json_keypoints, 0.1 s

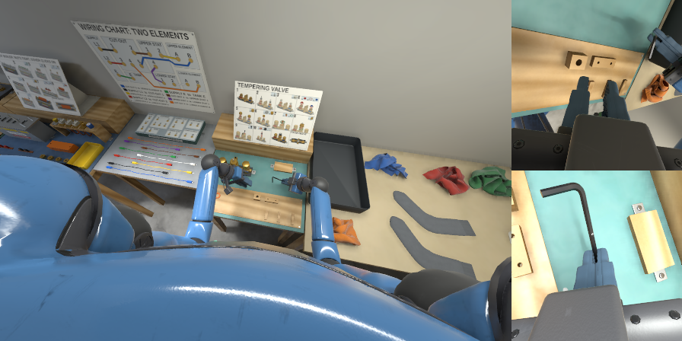R 512 -65 73, 36 55 -75, 93 -14 34, 4. L 434 118 141, 11 -59 -80, 12 -79 60, 20. Base. Head 11 60. Camera 95 12 882, 49 9 -87, 19 -98 0
{"right": {"points": [469.4, -131.3, 163.3, 501.2, -63.2, 69.0, 523.3, -66.5, 77.0]}, "left": {"points": [421.3, 189.0, 236.7, 436.2, 102.4, 152.6, 431.6, 134.2, 128.6]}, "base": [0.0, 0.0, 0.000], "head": [0.188, 1.050]}

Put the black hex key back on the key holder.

{"right": {"points": [518.0, -131.3, 173.9, 547.5, -86.9, 66.0, 566.4, -88.6, 72.3]}, "left": {"points": [415.1, 214.1, 218.7, 427.3, 132.4, 125.3, 420.9, 193.5, 95.9]}, "head": [0.187, 1.050]}
